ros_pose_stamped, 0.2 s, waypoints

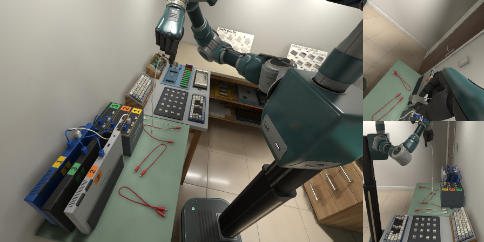R 414 -214 484, 0 0 -100, 19 98 0, 3, tips 16 34 124, 16 60 125, 7 45 63, -10 43 56, -22 42 51. Base. Camera 440 329 716, -14 -72 -68, -99 4 16
pose: {position: {x: 0.4139, y: -0.2141, z: 0.4838}, orientation: {x: -0.095, y: -0.995, z: -0.001, w: 0.002}}
gripper: {position: 0.0032}
thumb: {thumb_x: 0.0159, thumb_y: 0.0342, thumb_z: 0.1244}
index: {index_x: 0.0159, index_y: 0.0598, index_z: 0.1253}
middle: {middle_x: 0.0069, middle_y: 0.0451, middle_z: 0.0626}
ring: {ring_x: -0.0100, ring_y: 0.0434, ring_z: 0.0559}
little: {little_x: -0.0222, little_y: 0.0423, little_z: 0.0507}
base: {forward: 0.0000, left: 0.0000, turn_left: 0.000}

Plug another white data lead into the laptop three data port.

pose: {position: {x: 0.4115, y: -0.1956, z: 0.4834}, orientation: {x: -0.096, y: -0.995, z: -0.001, w: 0.007}}
gripper: {position: 0.0000}
thumb: {thumb_x: 0.0167, thumb_y: 0.0418, thumb_z: 0.1223}
index: {index_x: 0.0170, index_y: 0.0522, index_z: 0.1231}
ring: {ring_x: -0.0103, ring_y: 0.0427, ring_z: 0.0557}
little: {little_x: -0.0217, little_y: 0.0419, little_z: 0.0507}
